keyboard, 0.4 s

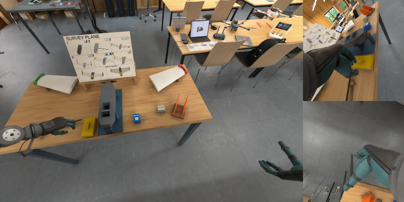R 527 531 93, 11 50 86, -7 86 -50, 96, tips 15 -12 123, 21 106 124, 4 106 125, -13 107 122. L -458 609 233, -3 98 18, -70 11 -70, 22, tips 15 -28 124, 23 -66 125, 7 -65 125, -10 -40 66. Base. Head 8 55. Camera 720, 0 82 57, 100 0 0

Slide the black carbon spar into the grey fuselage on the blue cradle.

L> a14 s1 i1 q11 l2
